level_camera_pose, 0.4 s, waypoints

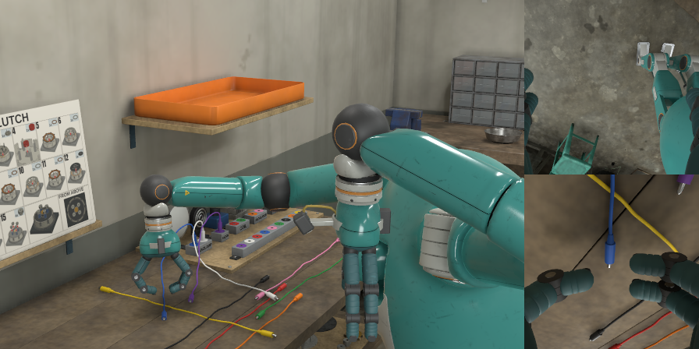R -222 696 1536, 5 99 -15, 98 -2 21, 27, tips 0 -23 129, 12 22 130, -12 21 130. L 123 427 910, 0 100 0, -1 0 100, 126, tips 0 75 145, 12 -74 147, -12 -74 147. Base. Camera 752, 0 26 96, 100 0 0
R445674634505599485598498521027t500500500i500500500m500500500 L531607477500600500499500600126t500500500i500500500m500500500 B500500500

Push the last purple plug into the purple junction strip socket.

R457672653503599484600498507027t500499500m500501500
